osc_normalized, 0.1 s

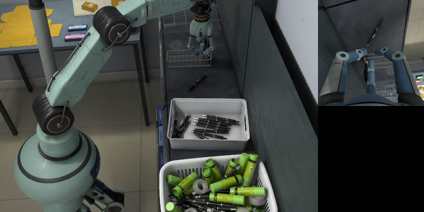R 525 296 151, 0 -1 -100, -77 64 0, 22, tips 0 -19 146, 17 9 146, -17 10 146. Base. Camera 434 -892 1012, -6 72 -69, 100 1 -8

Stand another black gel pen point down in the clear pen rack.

[-0.035, -0.019, -0.121, 0.001, -0.009, 0.006, 0.69, 0.000, -0.014, 0.010, 0.019, 0.012, 0.008, -0.015, 0.007, 0.011, 0.000, 0.000, 0.000]
